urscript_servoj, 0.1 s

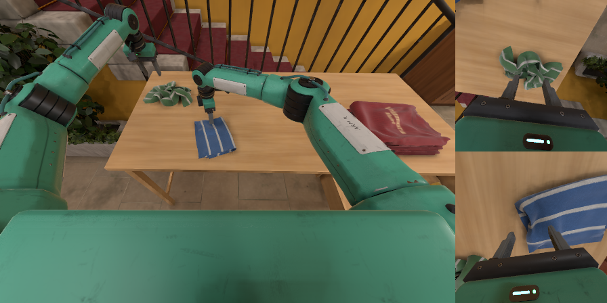R joints 82 -3 -95 55 86 -82 -46, 679 90 877, -1 0 -100, -97 -24 1, 72. L joints 81 34 -66 59 69 -91 21, 803 346 1024, 21 0 -98, 0 100 0, 50. Torso joints 640. Base. Head 0 57. Camera 127 2 1416, 54 0 -84, 0 -100 0
servoj([1.4297, -0.0483, -1.6504, 0.9535, 1.4988, -1.4347, -0.8022]) # right
rq_move(88) # right
servoj([1.4190, 0.5944, -1.1433, 1.0250, 1.2056, -1.5909, 0.3619]) # left
rq_move(138) # left
set_torso([0.640])
set_base([0.000, 0.000, 0.0000])
set_head([0.0015, 1.0010])

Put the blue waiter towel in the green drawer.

servoj([1.4073, -0.0487, -1.6552, 0.9492, 1.4905, -1.4249, -0.8303]) # right
set_base([0.000, 0.000, 0.0002])
set_head([0.0017, 0.9993])
